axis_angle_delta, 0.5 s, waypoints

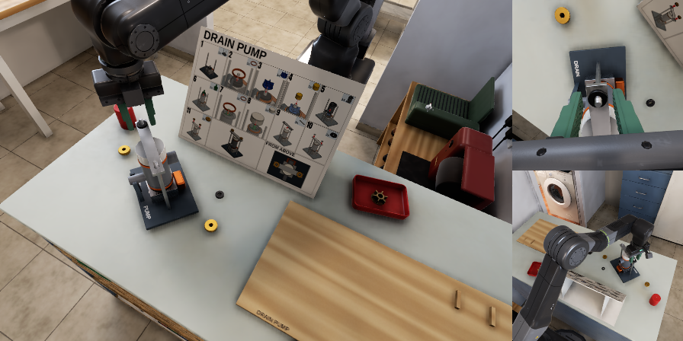R 663 -241 191, 0 0 -100, -80 60 0, 34. Base. Camera 962 153 646, -55 -22 -80, -48 88 9

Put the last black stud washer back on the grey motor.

position: -0.2 0.7 2.0; rotation: -0.78 -0.62 0.04 0.1
